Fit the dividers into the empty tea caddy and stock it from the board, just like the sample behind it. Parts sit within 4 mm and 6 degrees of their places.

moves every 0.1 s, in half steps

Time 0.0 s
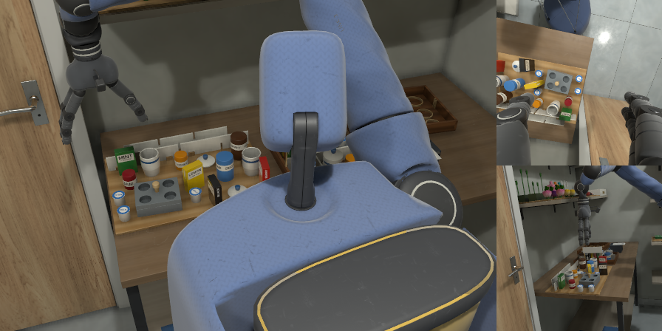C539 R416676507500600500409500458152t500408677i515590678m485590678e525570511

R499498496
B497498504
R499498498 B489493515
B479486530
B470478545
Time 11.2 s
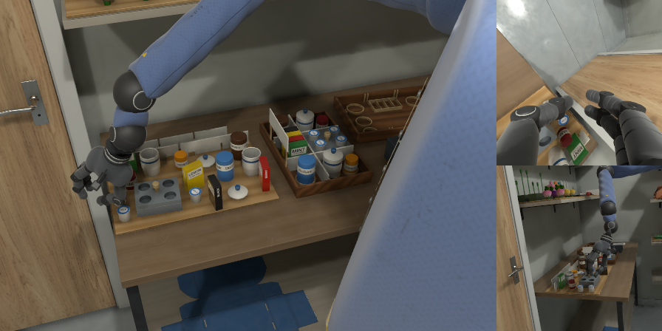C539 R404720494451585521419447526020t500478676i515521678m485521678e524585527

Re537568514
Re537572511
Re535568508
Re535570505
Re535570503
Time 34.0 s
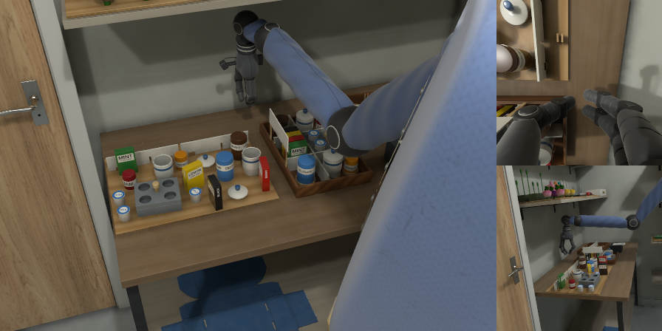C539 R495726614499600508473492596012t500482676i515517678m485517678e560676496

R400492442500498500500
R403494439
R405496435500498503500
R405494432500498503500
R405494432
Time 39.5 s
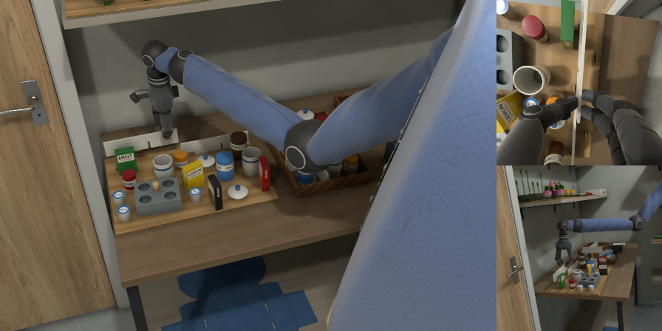C539 R438726574497600509470491595000t500489676i515510677m485510677e536674481

R544436526
R560448537499500498500
R575464550
R588478556497500500500
R594488558497500500500
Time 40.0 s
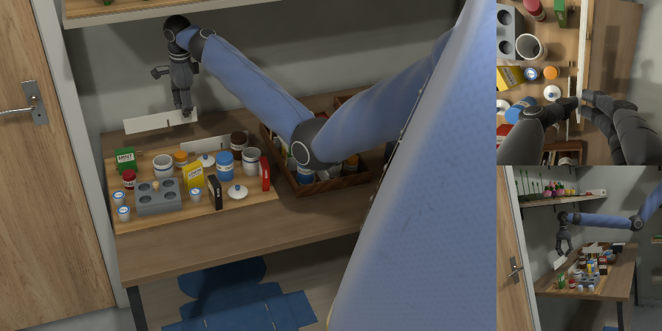C539 R454715585497600508471492595000t500489676i515510677m485510677e540675484

R596494557497500500500
R597498558
R597496558499500498500
R598496555497500500500
R599494554
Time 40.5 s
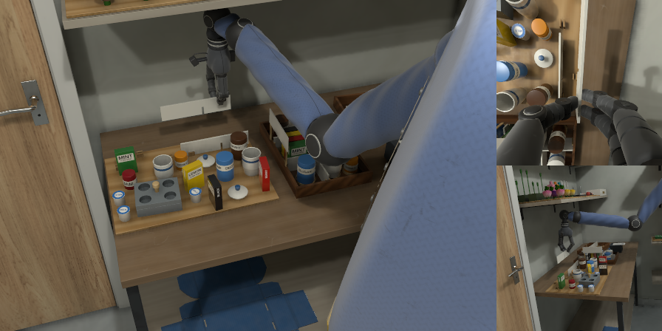C539 R480715601497600505470494595000t500489676i515510677m485510677e549676489

R599496551498500501500
R599496551
R601496550
R603496546498500501500e533486535
R605496545e531484536
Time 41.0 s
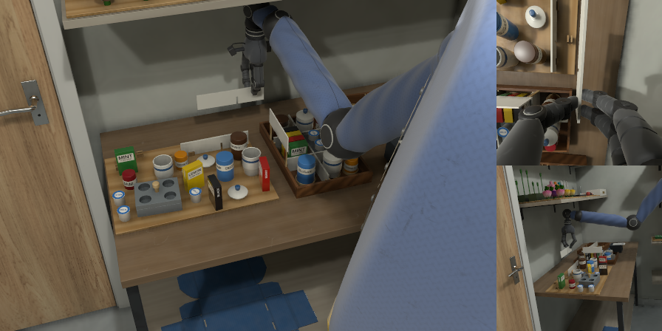C539 R506715615495600504470495595000t500489676i515510677m485510677e558676495

R603496543498500501500e536486535
R605496542
R605494539498498501500
R600496533500492500500
R591496527500486500500
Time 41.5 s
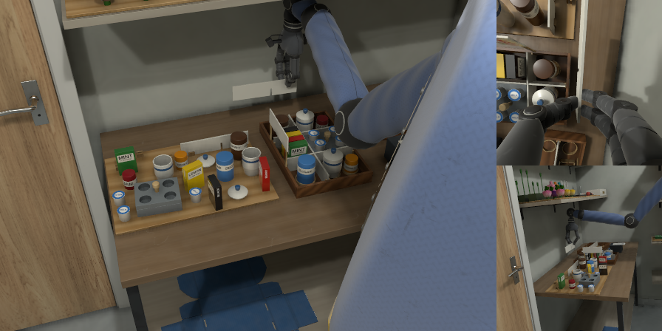C539 R533715626493600502468496595000t500489676i515510677m485510677e567674502

R576496521502476499500
R565494520503468500500
R555496515503462500500
R551496513503462500500
R551494513503462500500
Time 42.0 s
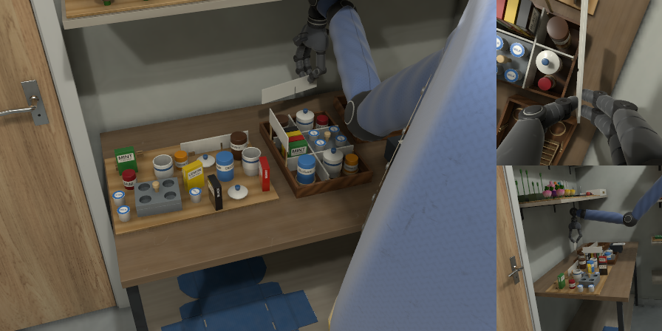C539 R550715632492600502443494582000t500489676i515510677m485510677e572671506

R552494510503462500500
R552494510503462500500i500481491m500483492
R552494510503462500500
R551494513503462500500
R550496511503460500500
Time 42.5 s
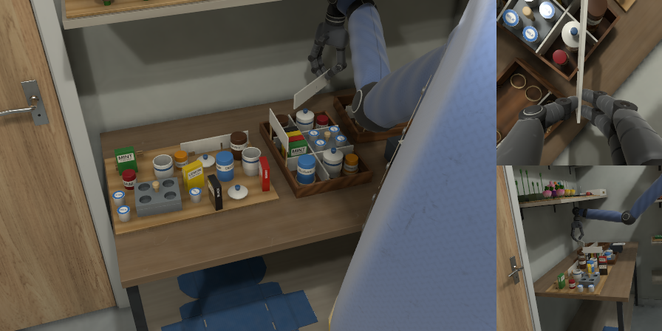C539 R564715636491600501418492557000t500489676i515510677m485510677e577668511

R552494510503462500500
R553494509503462500500
R552496510503462500500e543470535
R553494509503462500500e547468537
R552494507503462500500e547468534
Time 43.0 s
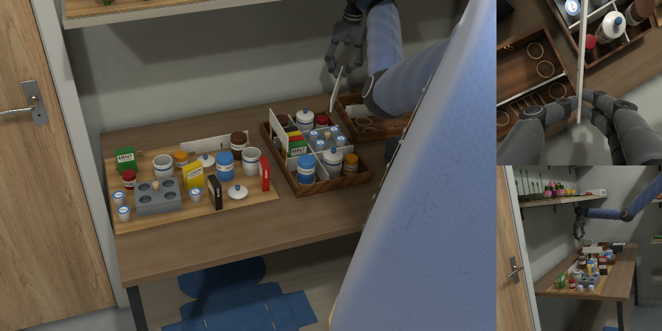C539 R577715639491600501404491525000t500489676i515510677m485510677e584663517

R553494509504460502500e552470533
R553494509504460502500e555470533
R556494509506462501500e562468533
R562496510504466499500e572466532
R570498511503470500500
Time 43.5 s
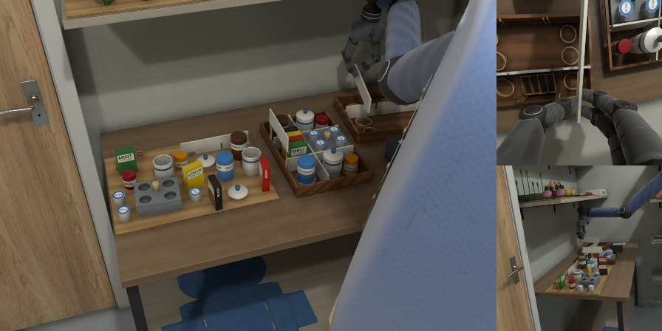C539 R592716643490599502401490491000t500489676i515510677m485510677e594657524

R566510509501478502500
R556524506501488502500
R540538502
R526544500
R510540497
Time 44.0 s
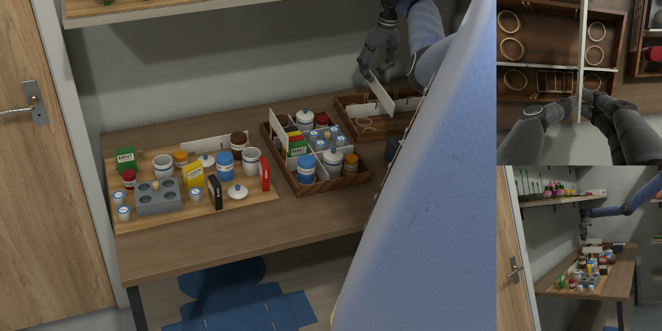C539 R604723645489599500403490480000t500489676i515510677m485510677e611654526

R502528496
R498512494
hold
hold
hold
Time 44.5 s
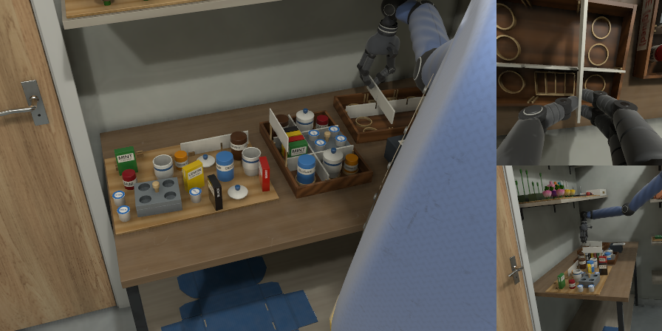C539 R605729646489599501402490480000t500489676i515510677m485510677e614655525

hold
R499496493
R499500493
R498502494
R499504496
R499504496
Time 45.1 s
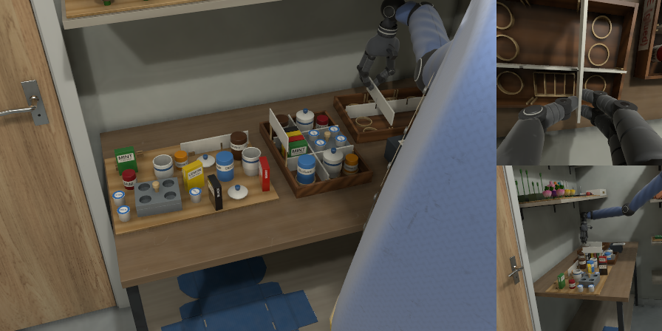C539 R605731645489599501402490481000t500489676i515510677m485510677e614655525

R499506496
R499504496
R499502496
R496500495
R492500493
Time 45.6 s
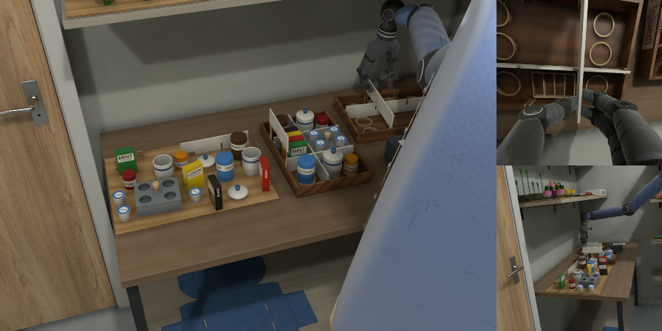C539 R605733646489599501402490481000t500489676i515510677m485510677e615655525

hold
R501496494
R508496497
R506498495
R499498493
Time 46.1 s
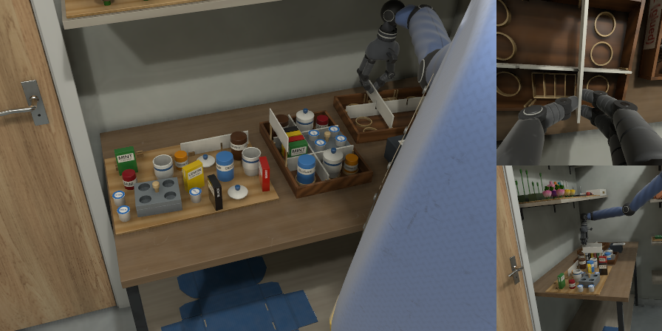C539 R606734646489599501402490481000t500489676i515510677m485510677e616655525

R495498491
R497498492
R495498494
R493498495
R496498495
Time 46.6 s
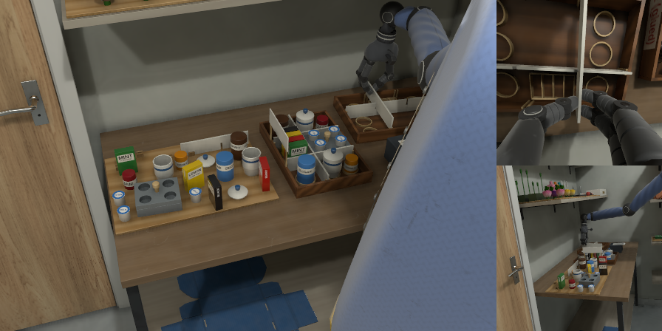C539 R605735645489599501402490480000t500489676i515510677m485510677e616656524

R503498495
R508496497
R505496496
R496496495
R495498497
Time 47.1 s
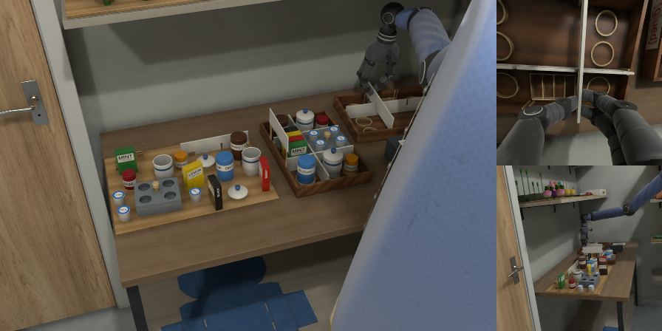C539 R605736645489599501402489480000t500489676i515510677m485510677e617655525

R496500498496500498500
R499500498
R499498498497500500500
R499494496
R499494493
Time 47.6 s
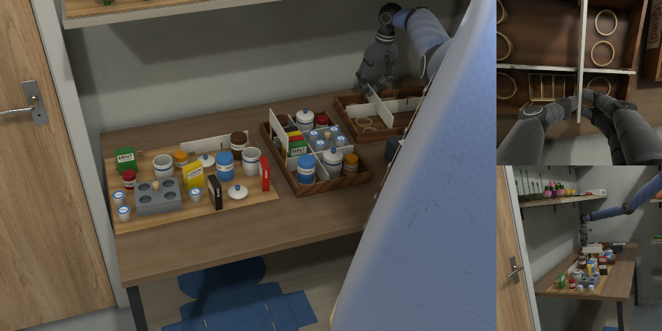C539 R605737646490599498402490481000t500489676i515510677m485510677e617652527

R499496493
R499498496
R499500496
R498502494
R498504494
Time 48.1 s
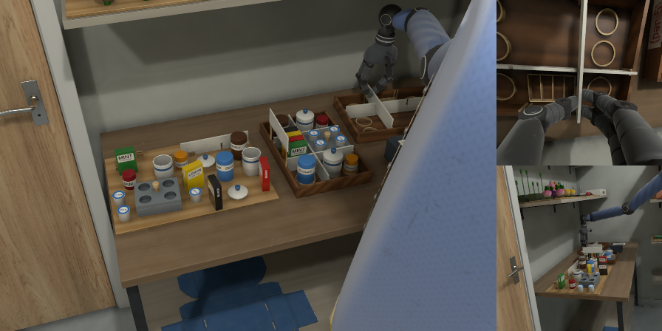C539 R605738646490599499402490481000t500489676i515510677m485510677e617653526

R499504496
R499504496
R499504496
R498506494
R498506494
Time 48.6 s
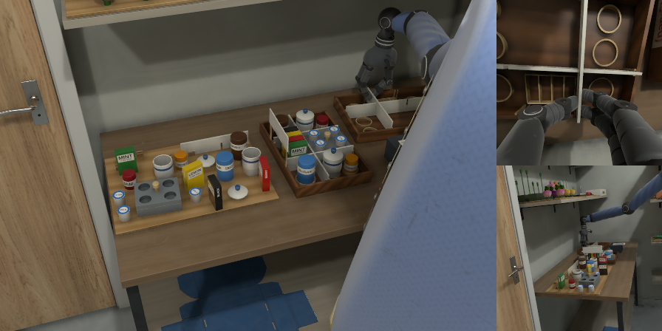C539 R605741646490599498402490481000t500489676i515510677m485510677e618652527

R498506494
R499504496
R501500494
hold
hold
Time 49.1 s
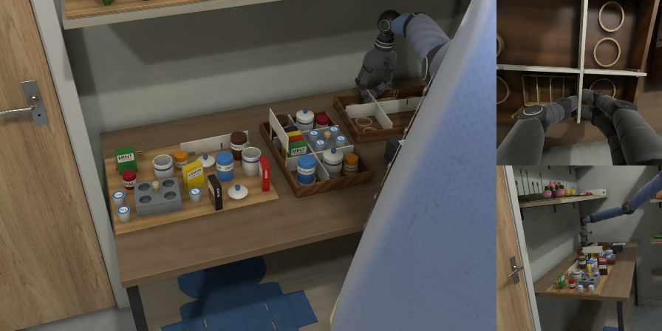C539 R605743646490599499402490481000t500488676i515510677m485511677e618652526

Rt500515493i500487494m500489495
Rt500504499i500497499m500497499
Rt500499500i500501500m500501500
Rt500498500i500502500m500502500
Rt500497500i500503500m500503500
R498496494t500497500
Rm500502500
Rt500498500i500502500m500502500
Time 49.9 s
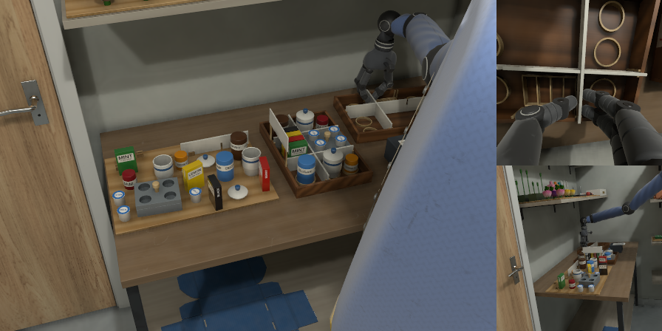C539 R605743646490599499402490481008t500484676i515514678m485515677e618653526

Rt500498500i500502500
Ri500502500m500502500
hold
Rt500499500i500501500
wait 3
R498494494
R497492492
hold
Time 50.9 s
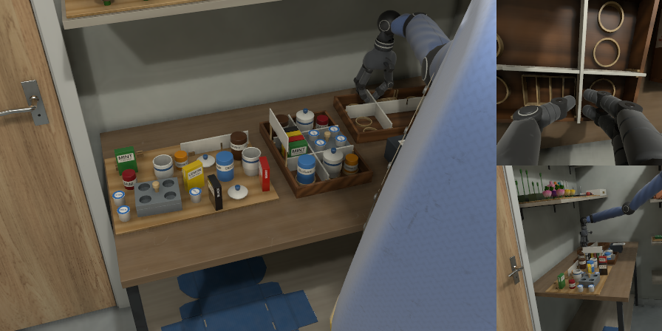C539 R605743646490599499402490481012t500482676i515517678m485517677e618653526

R498494494
hold
R499494496
R498480494
R495464494
R489452493
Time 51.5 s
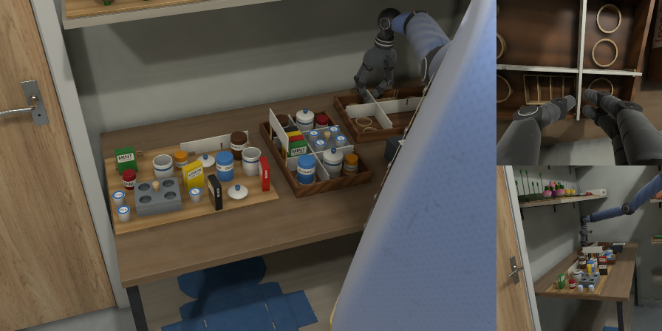C539 R605741646490599499402490481012t500482676i515517678m485517677e617653526

R481448492
R471450490
R462454487500502500500e464500503
R450460486499508498500
R441464483497512500500
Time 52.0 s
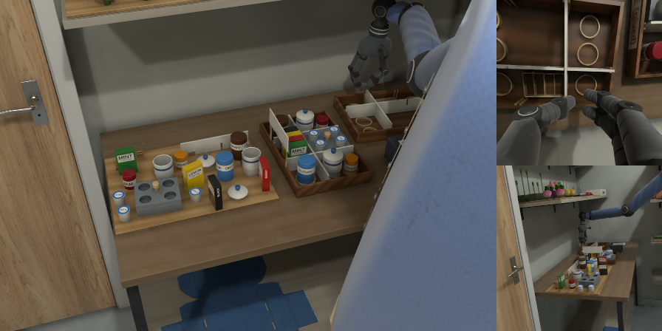C539 R597729644490600500402490483012t500482676i515517678m485517677e608656524

R431472481496516498500
R424482479498522497500
R410486477499528496500
R401488472498530497500
R394488469499532498500
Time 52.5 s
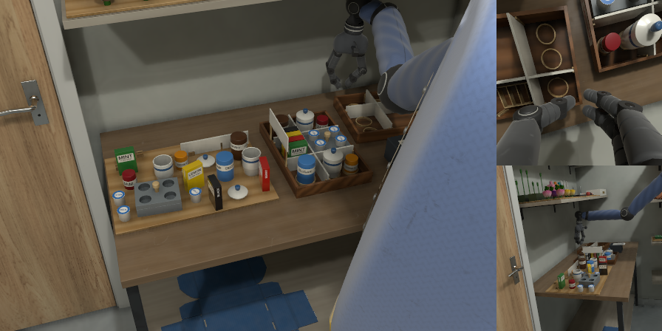C539 R579725640492600500400492502012t500482676i515517678m485517677e590663519

R393490468500534497500
R393490465500534497500
R396490463500534497500
R398490461499534498500
R396492460500534500500
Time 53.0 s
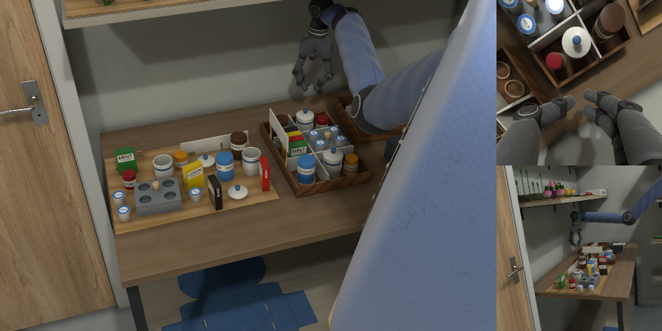C539 R548723631495600501407495535012t500482676i515517678m485517677e575670509

R397492457502534499500
R399490453502534499500
R402490450502534499500
R404490446501534502500
R405492445501534502500
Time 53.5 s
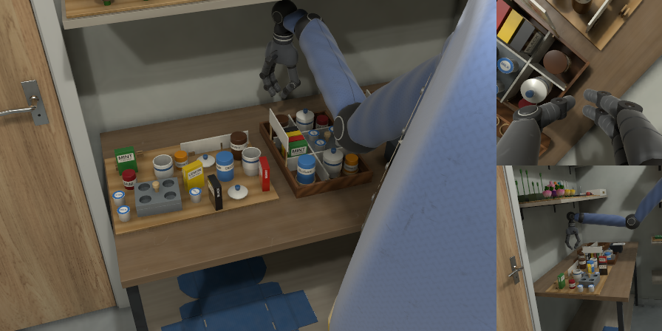C539 R522722619497600504422495562012t500482676i515517678m485517677e564676498

R406490442503534500500
R406490439503532500500
R407492438501532502500
R409492437501534502500
R411490436501534502500
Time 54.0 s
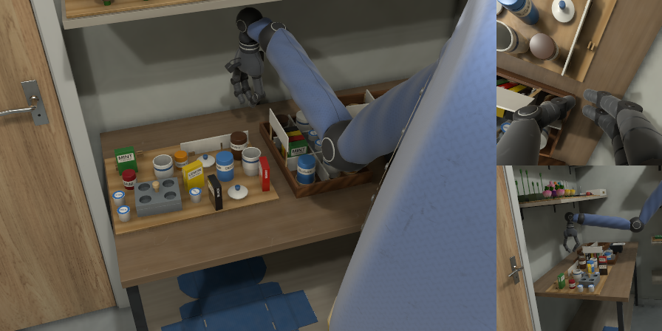C539 R497721604498600506445494583012t500482676i515517678m485517677e557681488

R412494432502532503500
R414498433502532503500
R421512435502526503500
R428526442501520502500
R441540452500512503500
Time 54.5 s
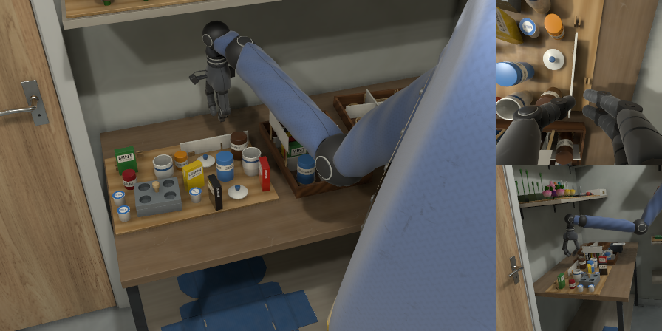C539 R476723588498600509468491594012t500482676i515517678m485517677e553684480

R456548464
R473548476
R487540487501500502500
R495524494
hold
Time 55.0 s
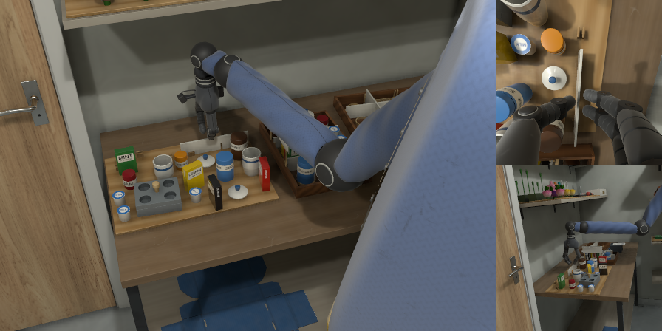C539 R469735583498600509470491595012t500482676i515517678m485517677e553686478

hold
hold
hold
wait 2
R504498499
hold
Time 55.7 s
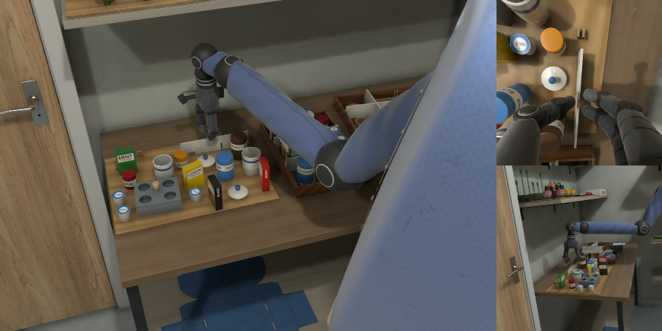C539 R469735583497600509470491595012t500482676i515517678m485517677e553686478

hold
hold
R500502497
R500510497
R500518497
R500524497
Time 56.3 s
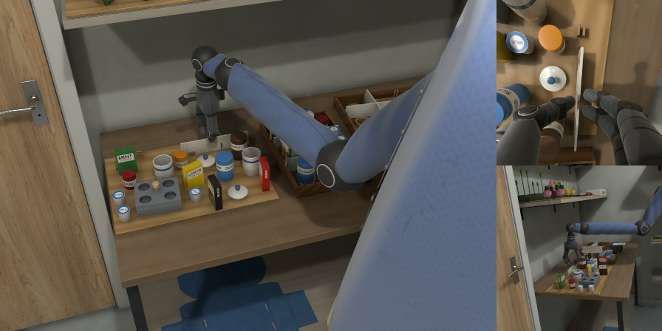C539 R469738583497600509470491595012t500482676i515517678m485517677e554686478

R500524497
R500518497
R500508497
hold
hold
Rt500503500i500497500m500497500
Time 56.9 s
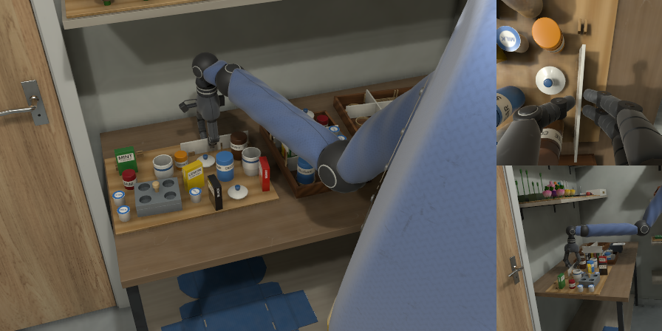C539 R469742583497600509470491595012t500482676i515517678m485517677e555686478

Rt500504500i500496500
Ri500496500m500496500
Rt500504500i500496500m500496500
Rt500504500i500496500
Rt500504500i500495500m500496500
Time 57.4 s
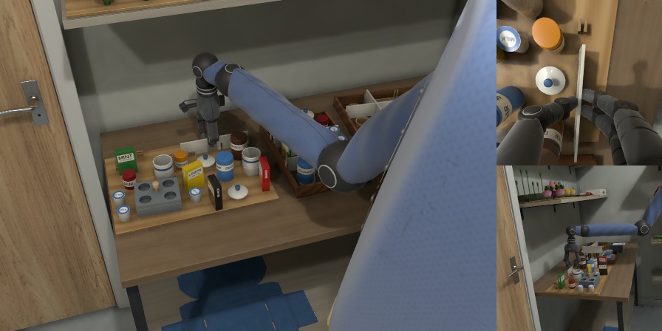C539 R469742583497600509470491595002t500487677i515512678m485512678e555686478

Rt500500499i500499500m500501500
Rt500509496i500493497m500494498
Rt500518491i500486493m500487494
Rt500525487i500481490m500481491
Rt500523488
Rt500523488i500481491
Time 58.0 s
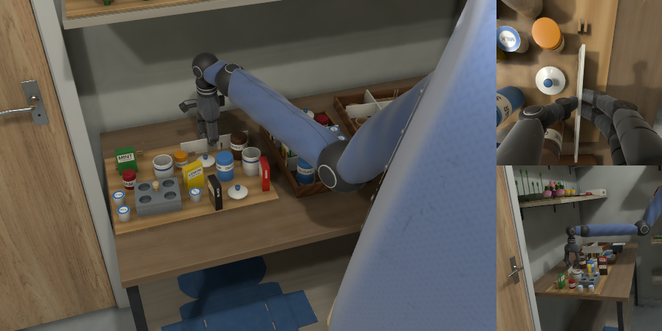C539 R469742583497600509470491595000t500489676i515510677m485510677e555686478

hold
hold
R500478497
R502456496
R502432496502500503500
R502418496505500503500
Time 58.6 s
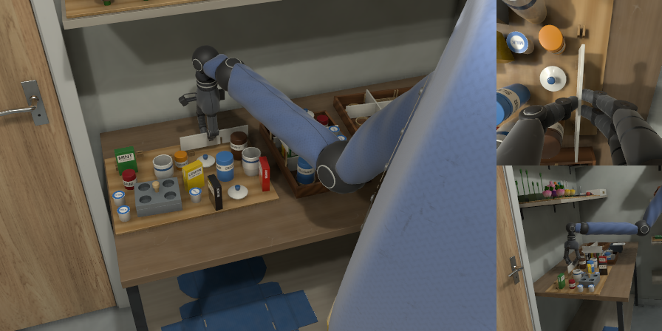C539 R469735583496599509470490595000t500489676i515510677m485510677e554687477

R507416502507500505500
R516424510509500505500
R535434521512498506500
R552442533513494507500
R567456546514486504500
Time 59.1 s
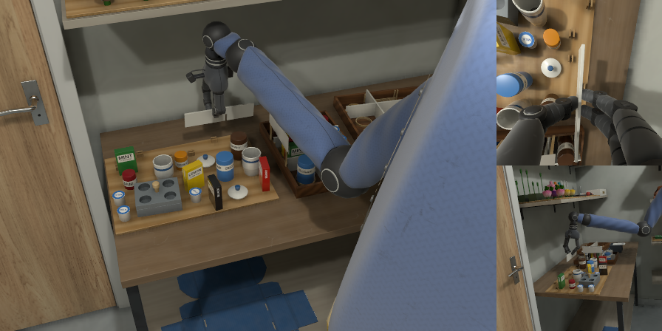C539 R476716587490598518469479593000t500489676i515510677m485510677e557689476

R578470553514480502500
R586482560510476497500
R589488560509474495500e517490528
R591492560508474494500e518488532
R594494558507474492500e526490533
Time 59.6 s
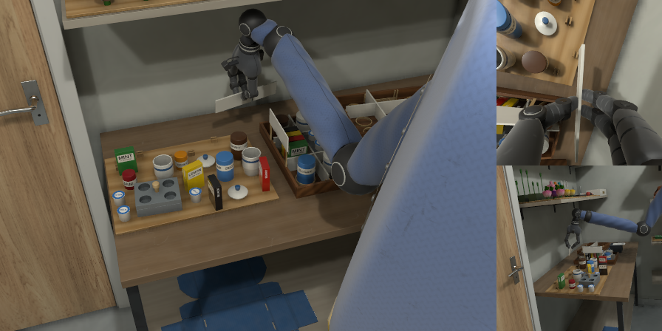C539 R497713603487596525450472582000t500489676i515510677m485510677e563689479

R595494555505472491500
R595494552507472492500
R598494550508472491500
R599494547507474489500
R600492543507474489500
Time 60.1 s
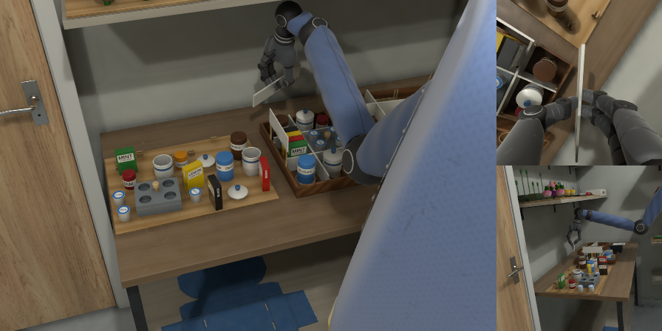C539 R523712618488595527429473565000t500489676i515510677m485510677e570687486

R602492542507472489500
R604494535507472489500
R605492532507472489500
R605494526507472489500
R607494522507474489500
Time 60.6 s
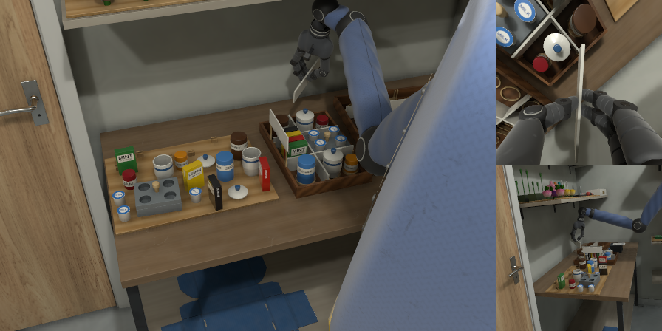C539 R550712628489595530413476543000t500489676i515510677m485510677e579686491

R611494517507474489500
R610494512506474488500
R610492510506474488500
R609494505506474488500
R611494501503474488500
